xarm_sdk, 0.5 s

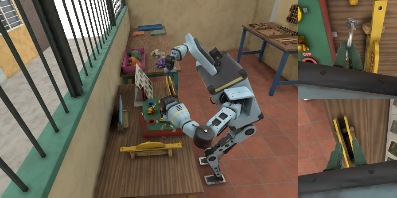R 387 -379 200, 1 1 -100, 100 2 1, 22. L 477 214 180, 0 0 -100, 30 95 0, 7. Base. Camera 564 1115 1065, 2 -81 -58, -100 3 -8
right.set_servo_cartesian([386.9, -379.0, 199.8, 179.5, -0.5, 91.2])
right.set_gripper_position(173)
left.set_servo_cartesian([476.6, 214.4, 180.4, 179.8, -0.1, 162.6])
left.set_gripper_position(57)
base.move(0.0, 0.0, 0.0)

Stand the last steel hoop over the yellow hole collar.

right.set_servo_cartesian([365.1, -457.0, 144.7, 179.3, -0.3, 93.0])
left.set_servo_cartesian([458.5, 175.9, 186.7, 179.9, -0.2, 144.1])
left.set_gripper_position(0)
base.move(0.0, -0.1, 0.0)
